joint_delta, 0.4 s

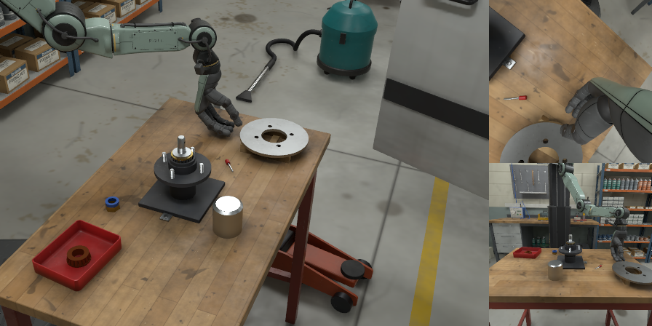R joints -11 35 54 -8 -78 -144, 752 62 44, 70 -31 -64, -59 26 -77, 27, tips 19 33 149, 27 79 150, 5 79 149, -16 80 145. Torso joints 729. Base. Camera 681 -1312 898, 7 81 -58, 100 -6 4

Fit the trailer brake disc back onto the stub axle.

R517572355501574492492t500506500i500494500m500496501r500495500 B500500500
